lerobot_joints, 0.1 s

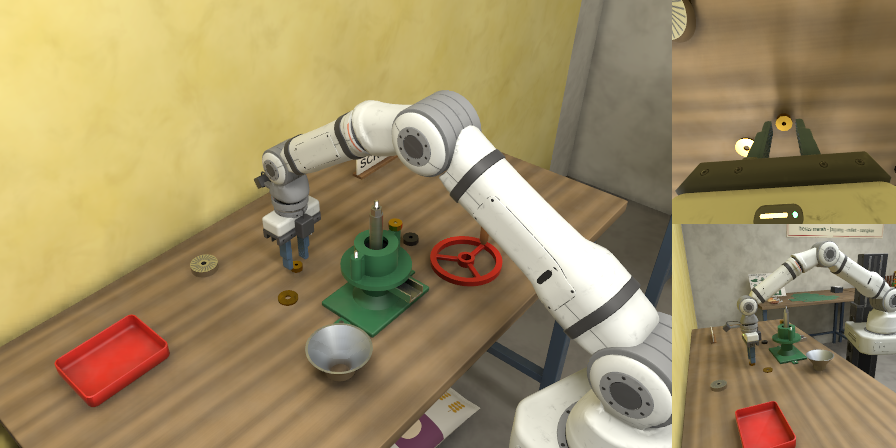R joints 72 54 71 0 56 -2, 264 -637 853, 0 1 -100, -94 -33 0, 33. Torso joints 481. Base. Camera 644 321 1709, -35 -72 -60, -88 46 -3
{"j1.pos": 72.3, "j2.pos": 53.9, "j3.pos": 70.8, "j4.pos": 0.1, "j5.pos": 55.8, "j6.pos": -1.8, "grip.pos": 30, "t1.pos": 481.1, "forward.pos": 0.0, "left.pos": 0.0, "turn_left.pos": 0.0}

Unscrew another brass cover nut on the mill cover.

{"j1.pos": 72.6, "j2.pos": 49.8, "j3.pos": 71.3, "j4.pos": 0.1, "j5.pos": 59.4, "j6.pos": 4.8, "grip.pos": 30, "t1.pos": 481.1, "forward.pos": 0.1, "left.pos": 0.0, "turn_left.pos": 0.0}
